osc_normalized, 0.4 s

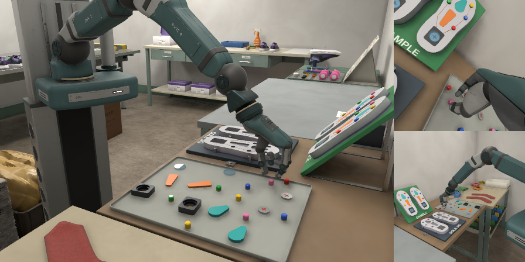R 737 215 39, 0 0 -100, 96 28 0, 8, tips 15 30 124, 16 62 125, 7 43 73. Camera 1171 -352 388, -74 58 -34, 62 79 0

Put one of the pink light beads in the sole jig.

[0.004, -0.007, -0.093, 0.000, 0.000, 0.000, 1.00, 0.001, 0.050, -0.001, 0.007, -0.052, 0.001, 0.000, 0.000, 0.000]
